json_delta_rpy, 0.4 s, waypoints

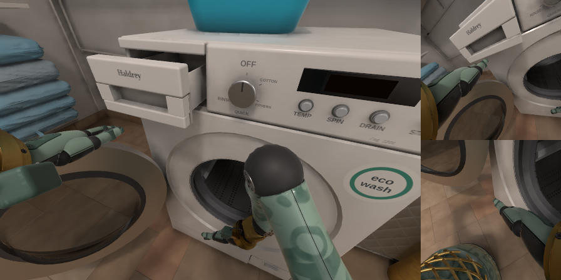R 276 -95 350, -40 64 -65, 83 -5 -55, 23, tips 47 87 62, 22 118 85, 3 128 85. L 348 51 687, 11 -29 -95, -98 15 -16, 25, tips 47 -87 62, 22 -120 81, 3 -129 86. Head -22 37. Camera 134 -32 882, 74 -29 -60, -37 -93 0

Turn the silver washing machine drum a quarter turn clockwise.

{"right": {"position": {"x": 105.5, "y": -67.2, "z": -12.2}, "rotation": {"roll": -9.0, "pitch": -13.8, "yaw": -18.0}, "index": {"index_x": 0.7, "index_y": 1.8, "index_z": -2.9}, "middle": {"middle_x": 0.0, "middle_y": 0.0, "middle_z": 0.5}}, "left": {"position": {"x": -0.1, "y": 0.0, "z": -0.1}, "thumb": {"thumb_x": 1.1, "thumb_y": 0.1, "thumb_z": 0.3}, "index": {"index_x": 0.0, "index_y": -0.7, "index_z": -0.2}, "middle": {"middle_x": 0.0, "middle_y": 0.0, "middle_z": 0.1}}}
